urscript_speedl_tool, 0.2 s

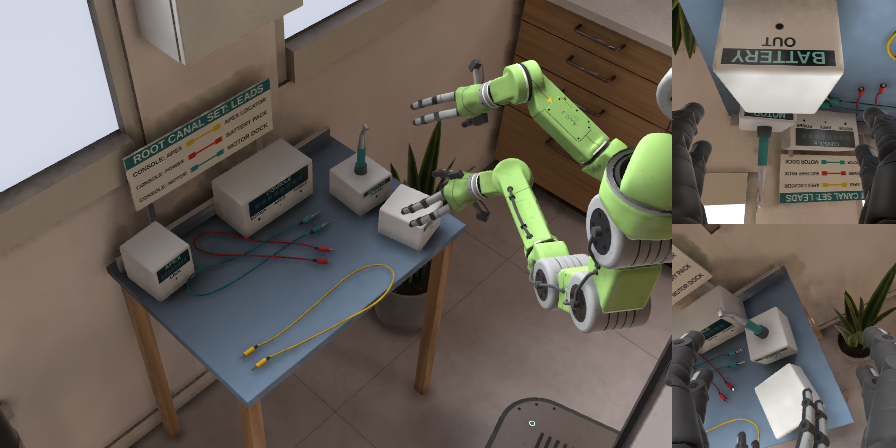R 248 1153 1436, -55 70 45, 83 38 42, 126, tips 18 -74 147, 18 74 147, -18 74 147, -18 -74 147. L 216 1312 1326, -64 64 42, -54 0 -84, 126, tips 18 74 147, 18 -74 147, -18 -74 147, -18 74 147. Base. Camera 1445, 0 73 69, 100 0 0

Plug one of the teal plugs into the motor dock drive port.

speedl(in_tool([0.005, 0.005, 0.011, 0.00, 0.00, 0.00]), a=5) # right
rq_move(0) # right
set_thumb([0.000, 0.000, 0.000]) # right
set_index([0.000, 0.000, 0.000]) # right
set_middle([0.000, 0.000, 0.000]) # right
set_ring([0.000, 0.000, 0.000]) # right
speedl(in_tool([-0.001, -0.007, 0.009, 0.00, 0.00, 0.00]), a=5) # left
rq_move(0) # left
set_thumb([0.000, 0.000, 0.000]) # left
set_index([0.000, 0.000, 0.000]) # left
set_middle([0.000, 0.000, 0.000]) # left
set_ring([0.000, 0.000, 0.000]) # left
set_base([0.000, 0.000, 0.00])
